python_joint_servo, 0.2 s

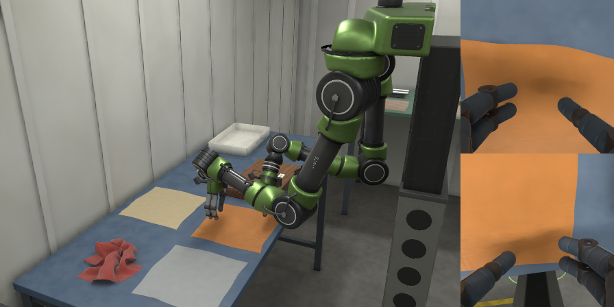R joints -18 -11 121 36 -92 118, 372 -63 917, 0 -2 -100, -6 -100 2, 44, tips 0 -31 145, 12 30 146, -12 30 147. L joints -15 15 91 37 -92 112, 536 29 915, 0 2 -100, 1 -100 -2, 42, tips 0 30 146, 12 -29 147, -12 -29 147. Torso joints 698. Base. Camera -72 1237 1690, 38 -84 -38, -91 -41 -1
right.servo_j([-0.313, -0.199, 2.104, 0.623, -1.604, 2.063])
right.gripper.move(0.044)
right.move_thumb(0.000, -0.031, 0.145)
right.move_index(0.012, 0.030, 0.146)
right.move_middle(-0.012, 0.030, 0.147)
left.servo_j([-0.269, 0.254, 1.583, 0.651, -1.608, 1.953])
left.gripper.move(0.042)
left.move_thumb(0.000, 0.030, 0.146)
left.move_index(0.012, -0.029, 0.147)
left.move_middle(-0.012, -0.029, 0.147)
torso.move(0.698)
base.move(0.000, 0.000, 0.000)

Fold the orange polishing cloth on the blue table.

right.servo_j([-0.345, -0.180, 2.088, 0.629, -1.611, 2.057])
right.gripper.move(0.051)
right.move_thumb(0.000, -0.036, 0.145)
right.move_index(0.012, 0.035, 0.146)
right.move_middle(-0.012, 0.035, 0.147)
left.servo_j([-0.276, 0.292, 1.530, 0.656, -1.611, 1.925])
left.gripper.move(0.048)
left.move_thumb(0.000, 0.035, 0.146)
left.move_index(0.012, -0.034, 0.147)
left.move_middle(-0.012, -0.034, 0.147)
